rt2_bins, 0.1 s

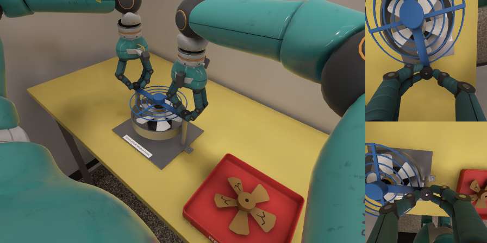R 444 145 141, 0 0 -100, 15 -99 0, 17, tips 0 -18 145, 12 16 146, -12 15 146. L 441 343 141, 1 -1 -100, -97 26 -1, 18, tips 0 20 145, 12 -14 146, -12 -15 147. Base. Camera 111 -101 488, 58 44 -68, 65 -76 7

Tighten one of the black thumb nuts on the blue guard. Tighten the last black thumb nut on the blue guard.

0 128 128 128 128 128 144 220 128 125 129 128 131 129 128 131 128 128 128 128 128 128 144 217 128 131 129 128 125 128 128 125 128 128 128 128
